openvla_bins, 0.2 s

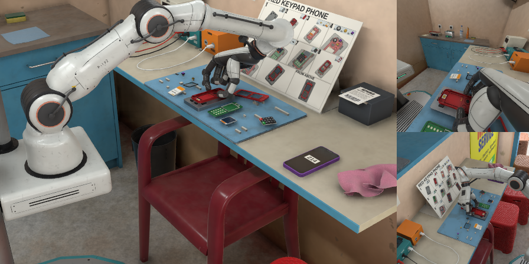R 48 -122 1767, -39 90 18, -57 -39 72, 24, tips 24 35 155, 23 100 157, 9 62 91, -14 59 81, -31 58 74. Base. Camera 791, -2 -87 -49

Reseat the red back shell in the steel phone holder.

128 124 126 128 128 128 18 128 128 128 128 128 128 128 129 128 127 129 128 128 128 128 128 128 128
